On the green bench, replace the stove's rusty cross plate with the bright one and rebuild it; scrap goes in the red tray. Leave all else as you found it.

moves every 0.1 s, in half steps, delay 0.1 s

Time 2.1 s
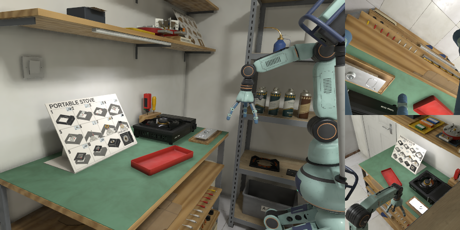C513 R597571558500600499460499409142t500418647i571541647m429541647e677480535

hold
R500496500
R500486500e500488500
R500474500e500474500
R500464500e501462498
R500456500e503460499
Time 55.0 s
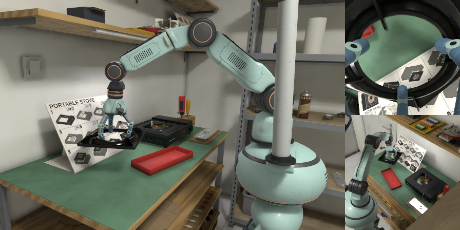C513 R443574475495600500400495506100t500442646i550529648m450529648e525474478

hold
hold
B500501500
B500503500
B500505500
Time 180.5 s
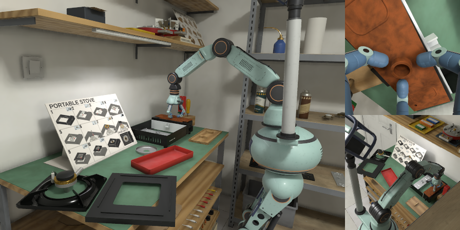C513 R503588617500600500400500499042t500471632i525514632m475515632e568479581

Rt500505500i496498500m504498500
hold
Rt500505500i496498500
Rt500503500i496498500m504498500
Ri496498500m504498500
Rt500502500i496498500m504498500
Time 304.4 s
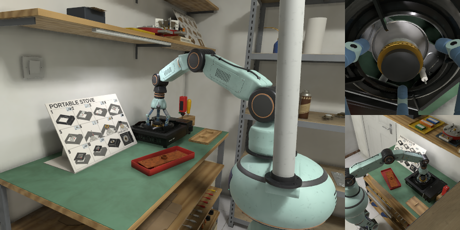C513 R480588581495600502412495547100t500442646i550529647m450529648e531497513

R505502508
R505502508
R504502508
R504502508
hold
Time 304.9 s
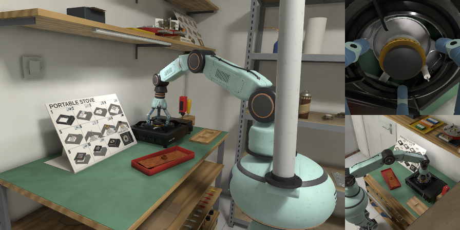C513 R481588582495600502412495547100t500442646i551529647m450529648e532498514

hold
R501502503
Rt500467492
R502502501
hold
hold
hold
hold
hold
hold
hold
hold
hold
hold
hold
hold
hold
Ri542525481
hold
hold
hold
hold
hold
hold
hold
hold
hold
hold
hold
hold
Rm456523481
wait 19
Rt500488499i517510496m481509495
Rt500498501i502501499m496502499
Rt500501501i498499499m501499499
Rt500503500i497498499m502498499
Rt500500501i499499500m500499500
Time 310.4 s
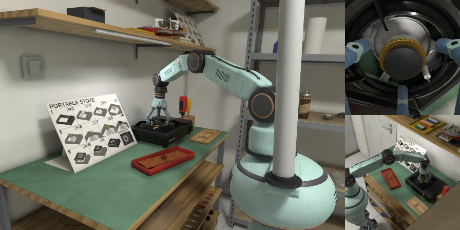C513 R481588582495600502412495547099t500443647i550529646m451529647e532498514

Rt500514500i482489499m518490499
Rt500527496i467481493m533481493
Rt500530494i464479490m536479490
Rt500490500i512507501m487507501
Rt500482502i519511502m479512502
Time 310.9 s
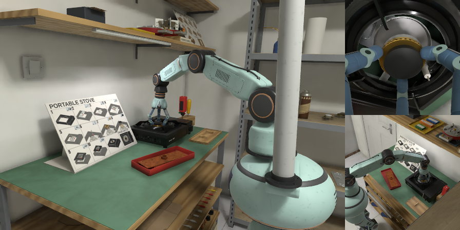C513 R481588582495600502412495547055t500463645i532517645m471516644e532498514

R500502500t500476502i522515501m475516501
R499474502t500489500i511507500m489507500
R501446496t500500499i501501500m499501500
R509444476501490503500t500504500i497498500m503498500
R514454452503476503500m503498500
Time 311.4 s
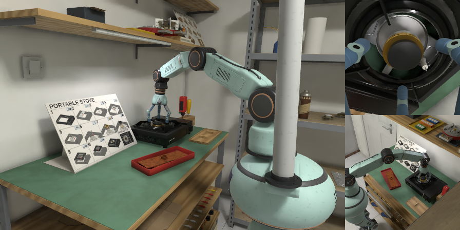C513 R482580581494600502411494544096t500444646i549528647m451528647e533491511

R525468422507460505500
R534486397510450508500i499499500
R537494384512444509500
R537498384512444507500
R539504384513444505500
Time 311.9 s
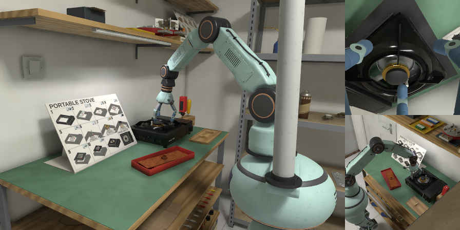C513 R488575557486599508401486505093t500446647i547527646m453527646e540468496

R537510384513446505500
R535512389515448506500
R534514397516452504500
R527512421512462502500
R519508443506472500500
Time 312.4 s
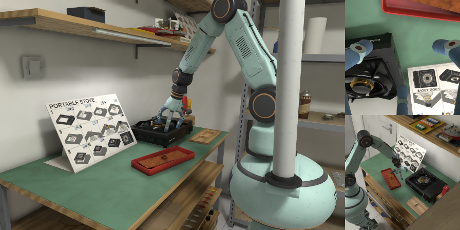C513 R498578528476596515411484457093t500446647i547527646m453527646e549452478

R509504471503486499500
hold
hold
hold
hold
